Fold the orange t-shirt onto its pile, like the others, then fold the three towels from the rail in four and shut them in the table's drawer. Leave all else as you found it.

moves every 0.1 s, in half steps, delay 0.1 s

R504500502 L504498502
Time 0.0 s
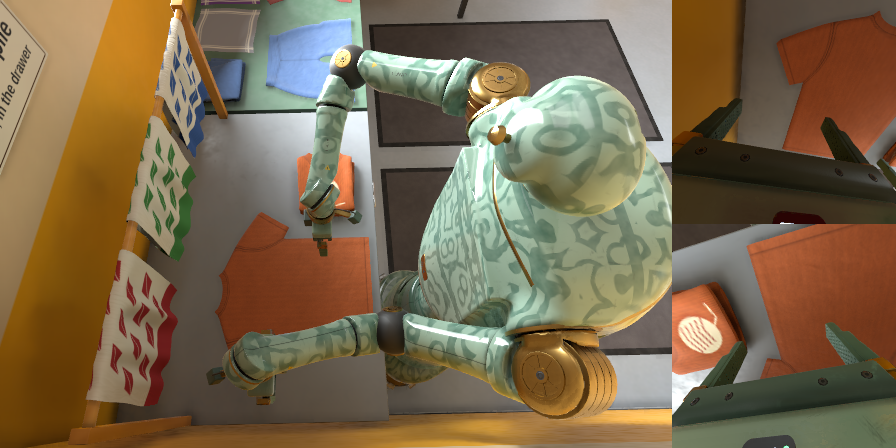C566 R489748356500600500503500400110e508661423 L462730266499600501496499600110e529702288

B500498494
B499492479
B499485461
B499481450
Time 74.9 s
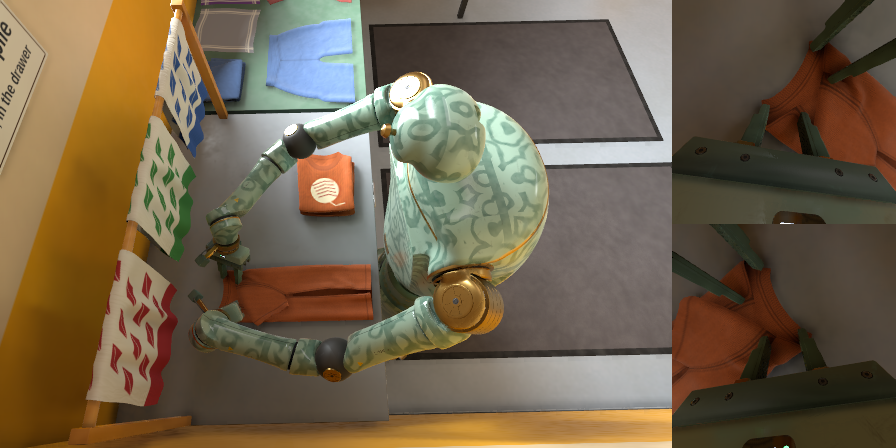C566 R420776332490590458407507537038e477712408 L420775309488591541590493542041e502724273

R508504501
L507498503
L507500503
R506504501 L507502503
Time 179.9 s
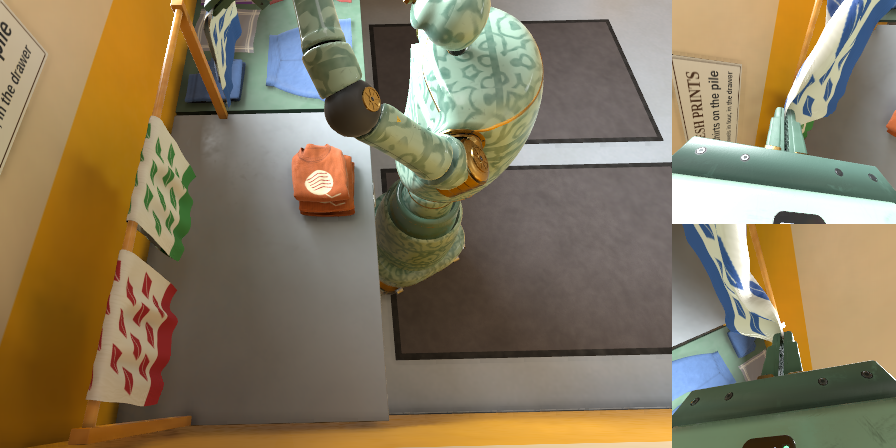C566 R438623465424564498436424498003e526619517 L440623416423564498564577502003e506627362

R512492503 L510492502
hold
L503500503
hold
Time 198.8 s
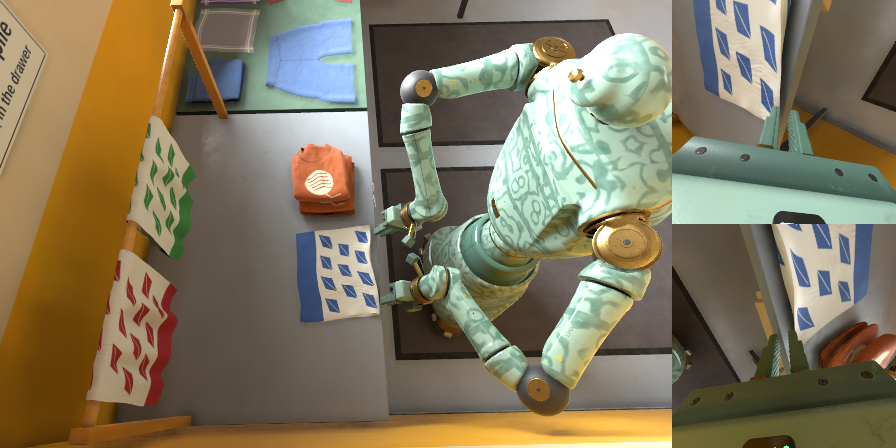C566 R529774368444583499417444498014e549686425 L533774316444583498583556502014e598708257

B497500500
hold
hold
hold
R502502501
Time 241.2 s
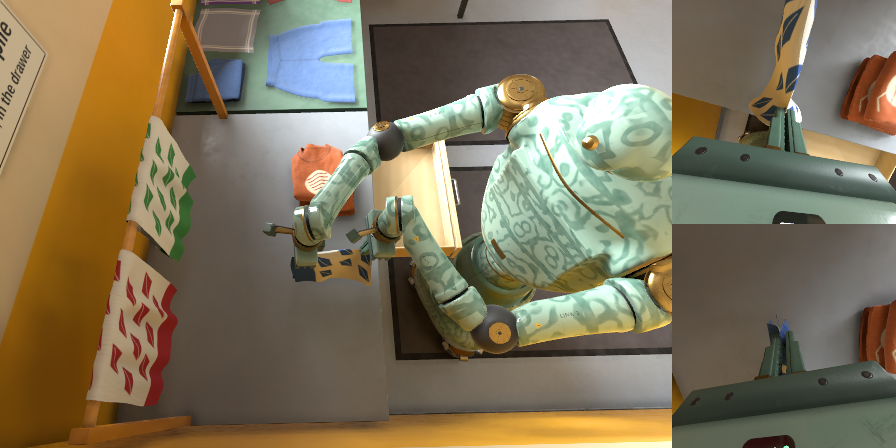C566 R472737335476597499489498599007e526695394 L515736340470595499490498599003e575697284

hold
hold
hold
hold
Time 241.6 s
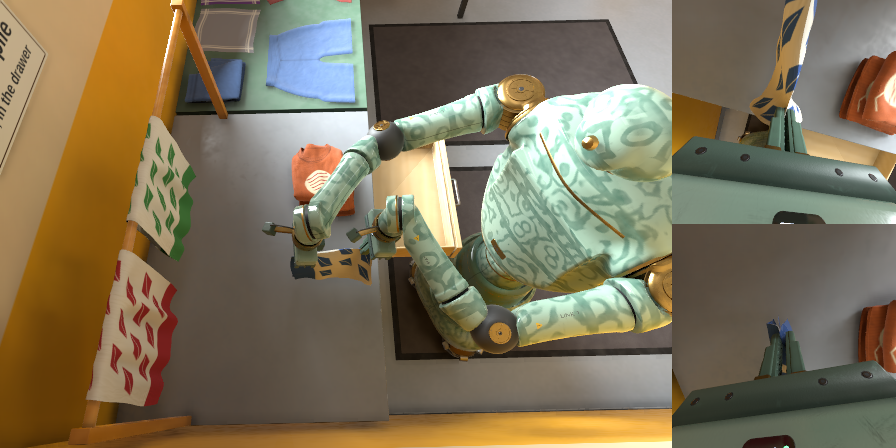C566 R472737335476597500489498599007e526695394 L515736340470595499490498599003e575697284

L502502501
hold
hold
hold
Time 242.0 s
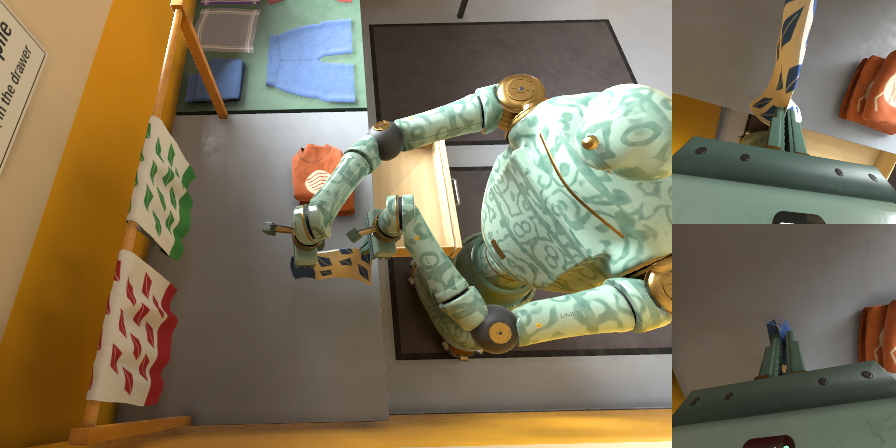C566 R472737335476597500489498599007e526695394 L515736340470595499490498599003e575697284

L502502501
hold
hold
hold
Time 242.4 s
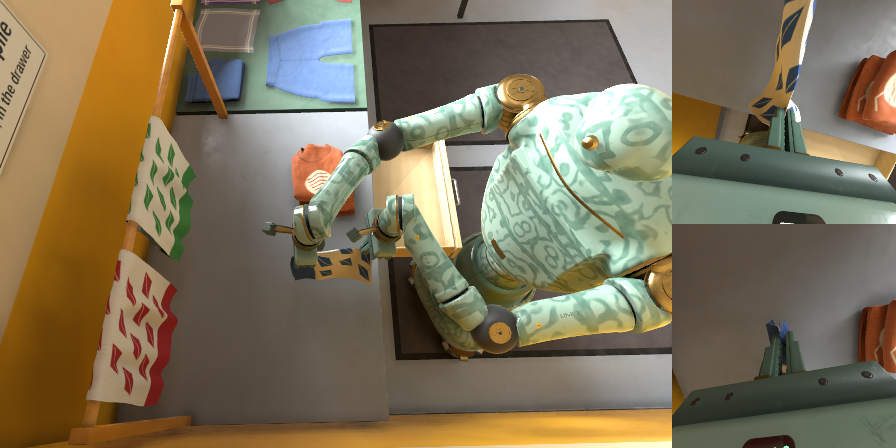C566 R472737335476597500489498599007e526695394 L515736340470595499490498599003e575697284

hold
hold
hold
hold
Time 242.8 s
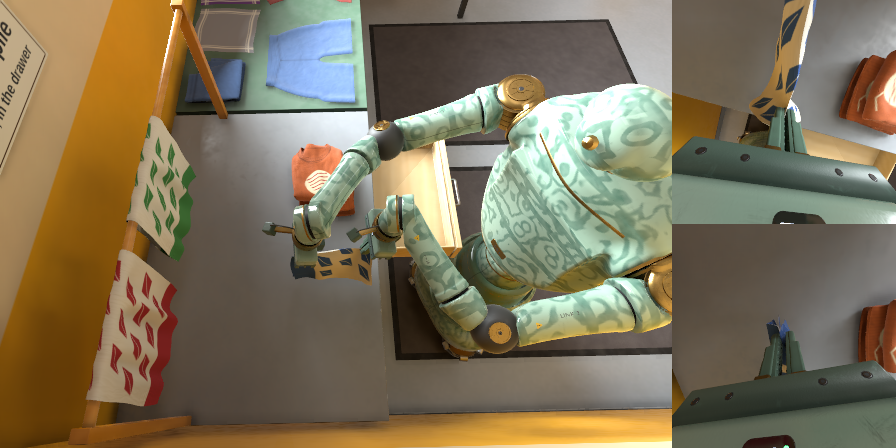C566 R472737335476597500489498599007e526695394 L515736340470595499490498599003e575697284

hold
hold
R503496503497506501500 L503498493496506498500
R504492506494514499500 L504496486491512496500
R503492508492518499500 L504494482491516496500
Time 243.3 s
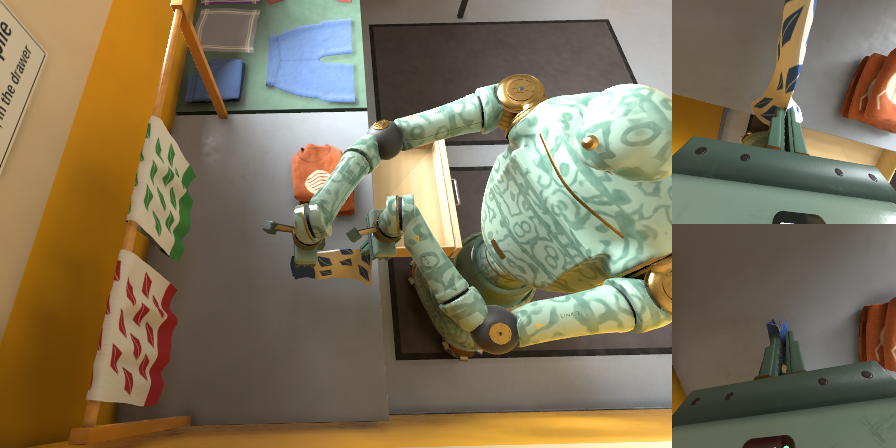C566 R472736336476597499494500600007e526695395 L515736339471596498494501600003e575697284

R502492510494520499500 L505492478493520497500
R504490511495522498500 L504490476495522498500
R507488510495526498500 L503490473493524497500
R508488512493528497500 L503490473493526497500
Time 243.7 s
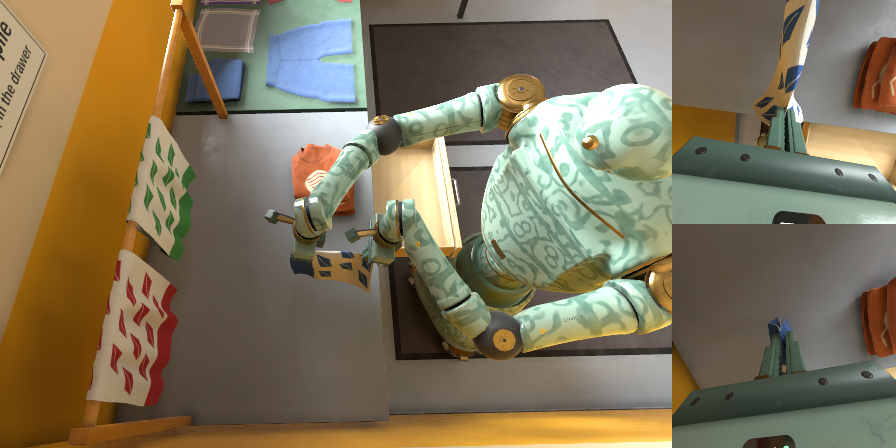C566 R473733338477597498511505599007e525694398 L516733333472596498511506599003e575696280

R510488513492528499500 L502488470493528497500
R510486513492530499495 L501486468491530496500
R512486512492530499500 L499486467488530497500
R514486513489530500500e494484528 L498486469490530498500
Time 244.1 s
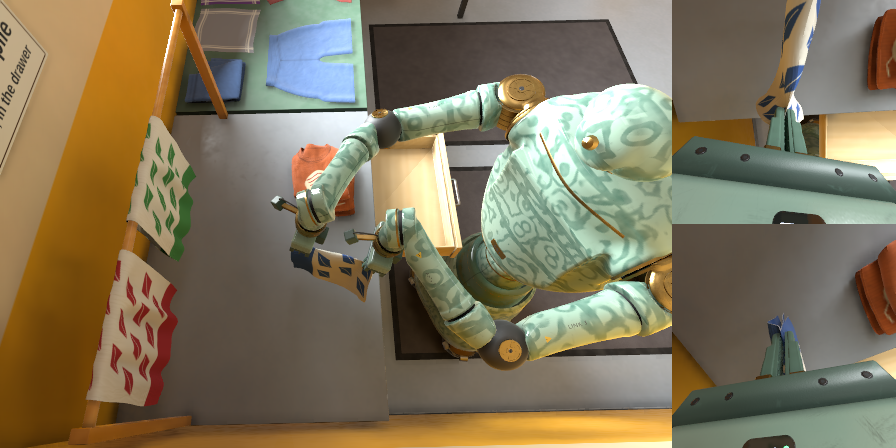C566 R476730341477597496535512593005e525693403 L516730326474596497535513593003e576694275

R516486514489532500500 L497486468489532500500
R518486514489532500500 L497486468487532499500
R519486511489532500500 L494486469487532501500
R519486511488532501500 L492484468487532501500
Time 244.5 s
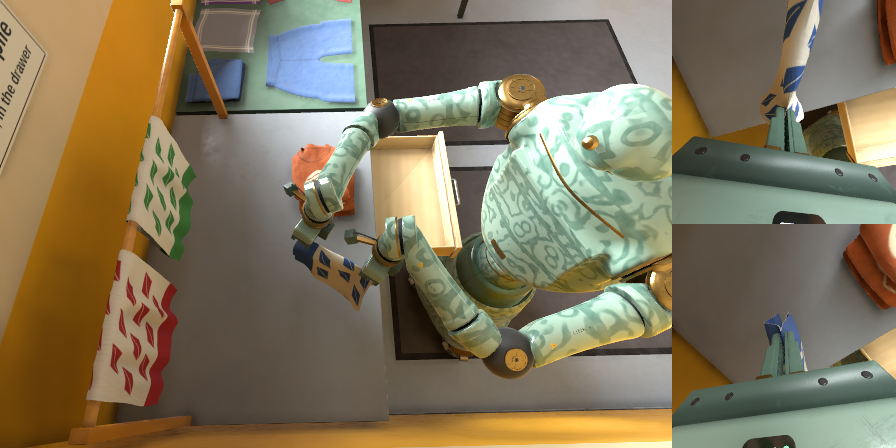C566 R479727343476597494554519582005e524691409 L515727320473596495554519582003e577693272

R519486511489532504500 L493486471487530501500
R520486509489530504500 L492486474488528503500
R521486507488530503500 L492488474488528503500
R522488505489528504500 L491488476488528503500
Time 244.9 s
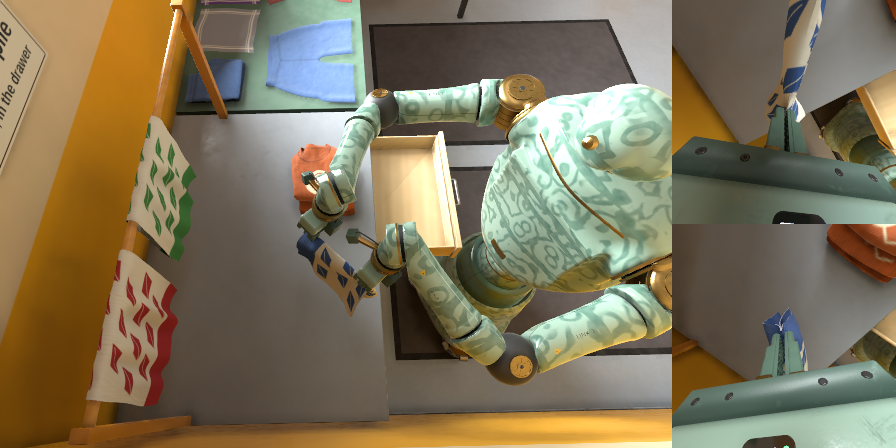C566 R483723345471595491570528565005e524689415 L513724314470595493570527566003e578692269

R522490505489526504500 L490488478487526505500
R520490504491524505500 L489490480489524506500
R521490503491522505500 L490490483491520505500
R519490502493520506500 L491492485491518505500
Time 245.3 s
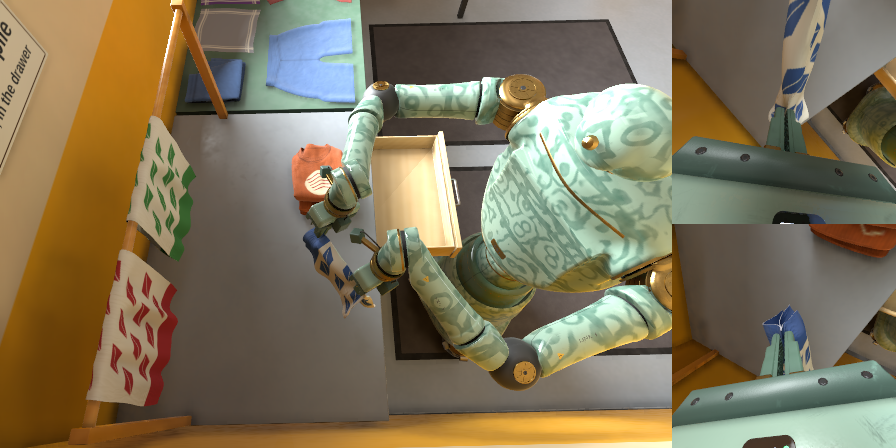C566 R487721346465593490580535549005e524688419 L510721309465593491580535550003e579693267

R516492503493518506500 L490492487491518505500
R514494502494516504500 L492494488491516505500
R513496501494514504500 L495494491493512506500
R507498499 L498498495497508503500
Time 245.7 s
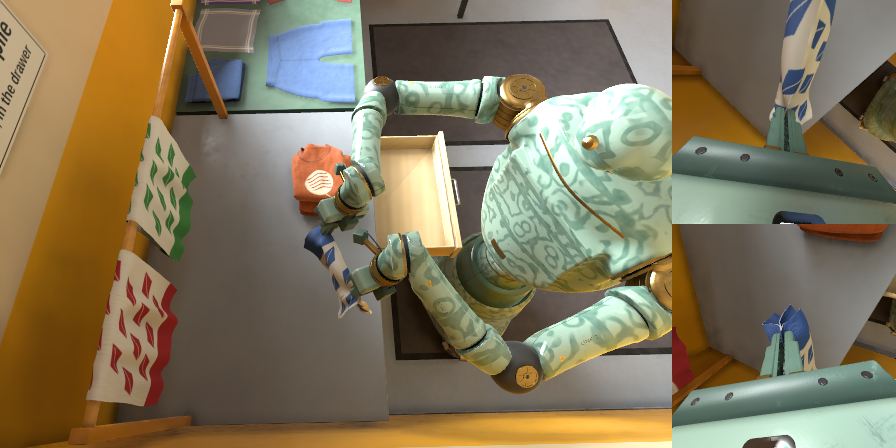C566 R491719346460591490584540538005e524686420 L508719307460591490583541538003e580693266

L499500497
R502500501
hold
hold
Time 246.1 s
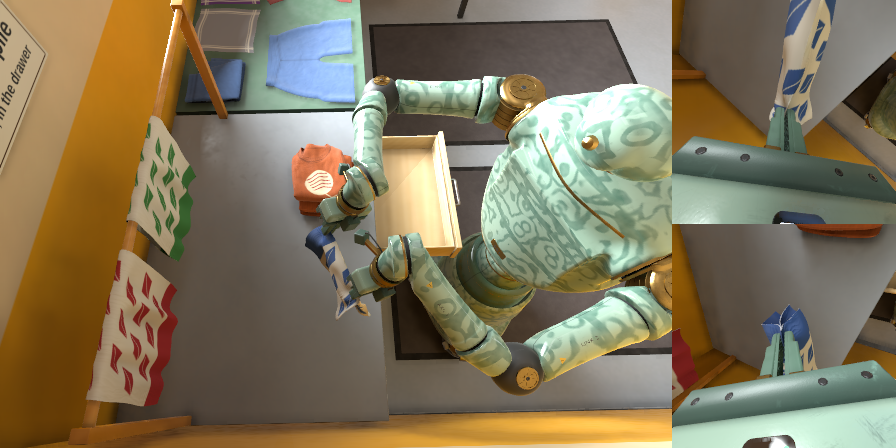C566 R491719346460591490584540537005e524686420 L508719306460591490584541536003e580693266

R500502500500502500500
R500502500
hold
hold
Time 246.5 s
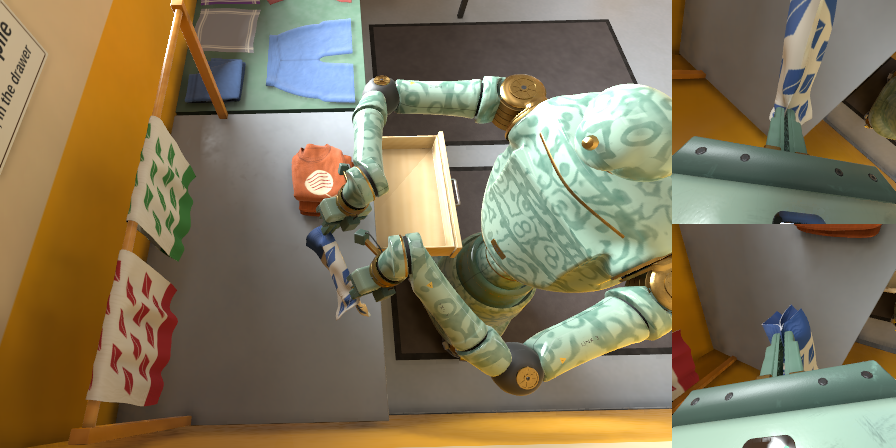C566 R491719346460591491584540536005e524686420 L508719306460591490584541536003e580693266

hold
hold
hold
hold
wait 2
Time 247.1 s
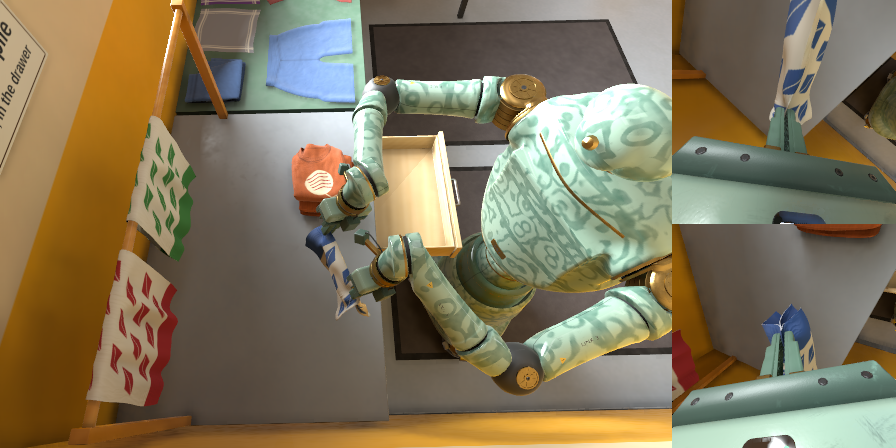C566 R491719346460591491584540536005e524686420 L508719306460591490584541536003e580693266

hold
hold
hold
B497499497
B488495487
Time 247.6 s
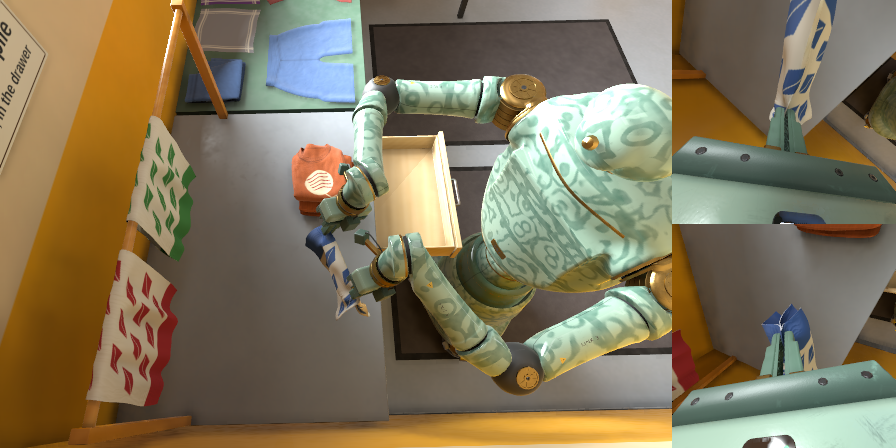C566 R491719346460591491584540536005e525686421 L508719307460591490584541536003e580693266

B477491475
B466487463
B457484453
B450482446
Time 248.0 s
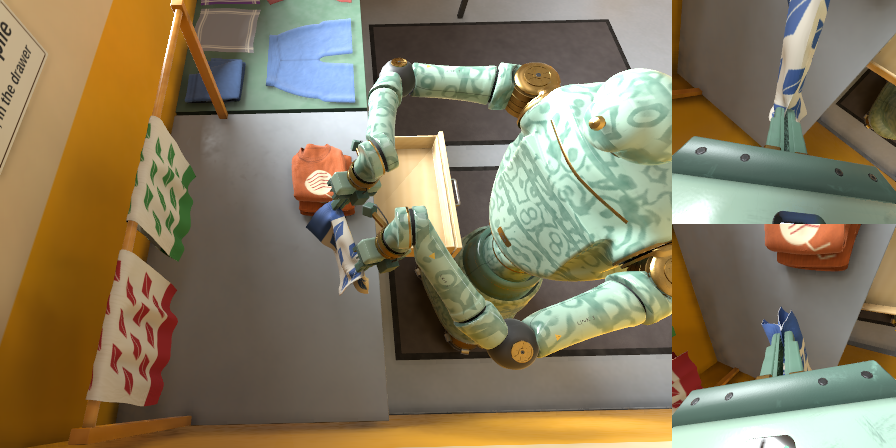C566 R501719372460591495587540527005e542686443 L514719331459591495587540527003e581693283

B447481443
B446481442
B448482444
B453484450
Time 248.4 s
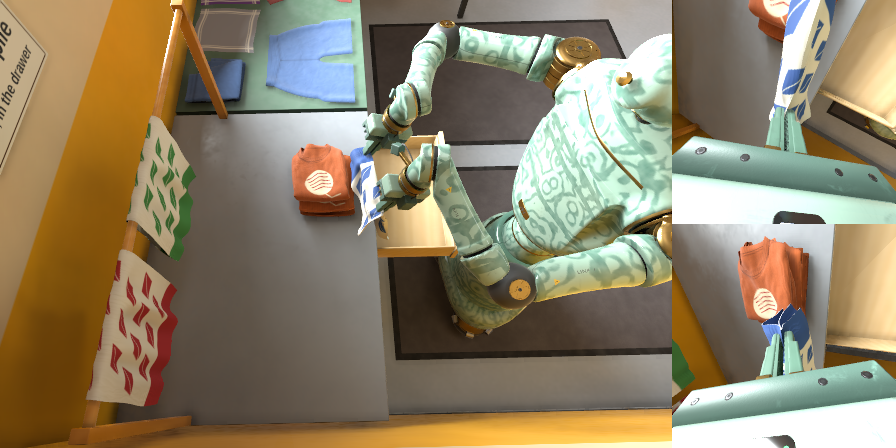C566 R523719413459591502591540512005e576686475 L529719370459591501591541512003e587693311

B461486458
B471489468
B482493480
B493497492
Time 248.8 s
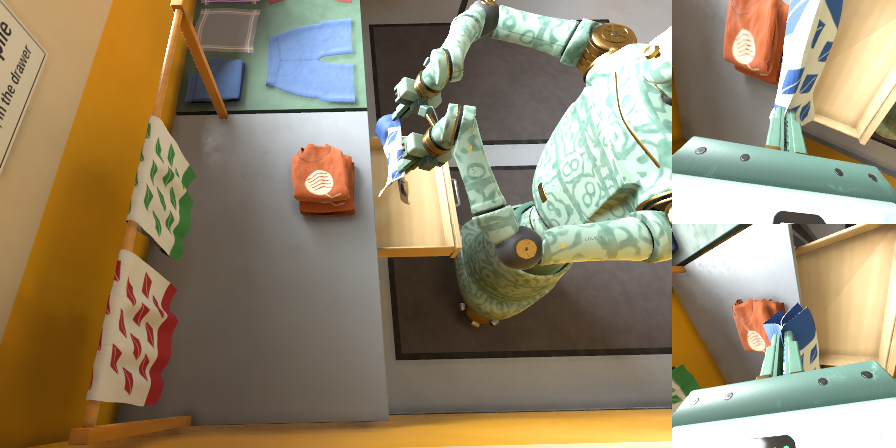C566 R540719434459591506591541503004e598686490 L541718391459591505591541503003e593693326

hold
hold
hold
hold
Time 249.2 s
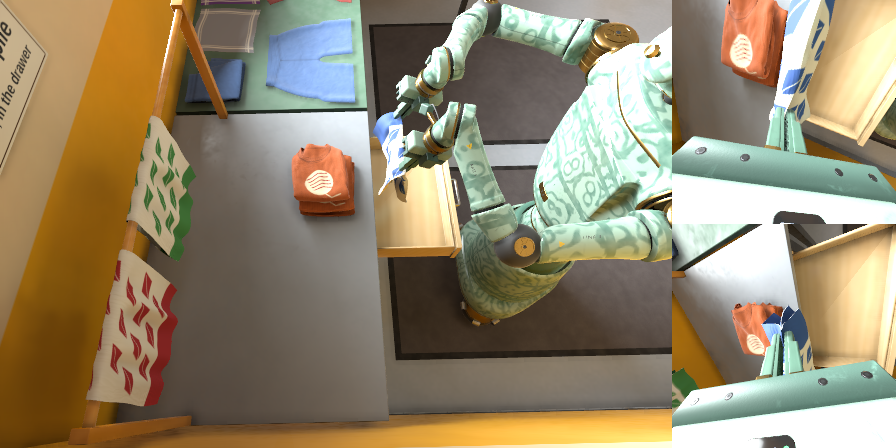C566 R539719434460591506592540502004e598686490 L541719391459591506591541503003e593693326

hold
hold
hold
hold
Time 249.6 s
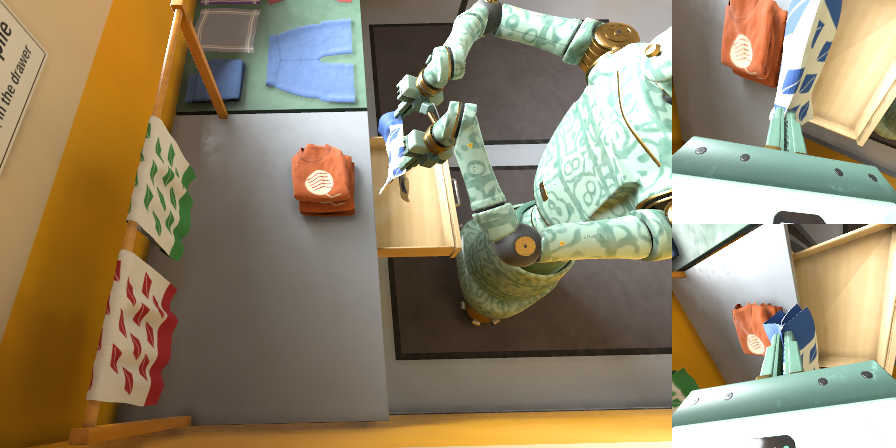C566 R540719434460591506591540502004e599686490 L541719391459591506591541503003e593693326

hold
R506516501 L506516501
R513530501499500502500 L513532501
R516540503 L514540502
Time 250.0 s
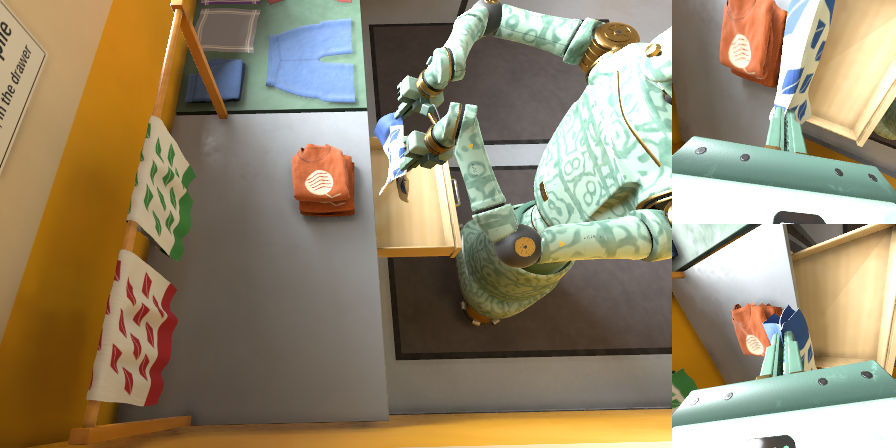C566 R541722434459591506591541502004e599688491 L542722391459591506591541503003e593695326

R515544505 L516544503499500502500
R516550503499500502500 L514548504
R514552502 L514552504501502503500
R512556503500502504500 L512556503500502504500
